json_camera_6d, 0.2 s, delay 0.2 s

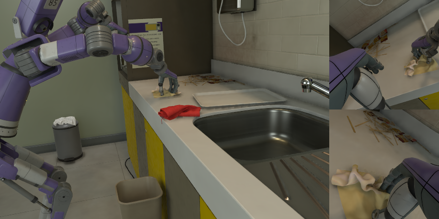R 11 -86 1403, -2 92 40, 72 -26 64, 43, tips 16 17 124, 21 75 125, 4 75 125, -12 70 122. L -211 -296 1394, 6 96 27, -89 17 -42, 96, tips 15 12 123, 21 -106 124, 4 -106 125, -13 -107 122. Camera 1192, -6 -96 -27
{"right": {"position": [0.011, -0.086, 1.403], "rotation": [-0.693, -0.300, 0.655, 0.720, -0.258, 0.644], "gripper": 0.043, "thumb": [0.016, 0.017, 0.124], "index": [0.021, 0.075, 0.125], "middle": [0.004, 0.075, 0.125], "ring": [-0.012, 0.070, 0.122]}, "left": {"position": [-0.211, -0.296, 1.394], "rotation": [0.452, 0.215, -0.866, -0.890, 0.172, -0.422], "gripper": 0.096, "thumb": [0.015, 0.012, 0.123], "index": [0.021, -0.106, 0.124], "middle": [0.004, -0.106, 0.125], "ring": [-0.013, -0.107, 0.122]}}

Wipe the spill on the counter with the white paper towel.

{"right": {"position": [0.056, -0.080, 1.381], "rotation": [-0.693, -0.301, 0.655, 0.720, -0.252, 0.647], "gripper": 0.043, "thumb": [0.015, 0.017, 0.124], "index": [0.021, 0.075, 0.125], "middle": [0.004, 0.075, 0.125], "ring": [-0.012, 0.070, 0.122]}, "left": {"position": [-0.211, -0.295, 1.394], "rotation": [0.452, 0.215, -0.866, -0.890, 0.172, -0.421], "gripper": 0.096, "thumb": [0.015, 0.012, 0.123], "index": [0.021, -0.106, 0.124], "middle": [0.004, -0.106, 0.125], "ring": [-0.013, -0.107, 0.122]}}
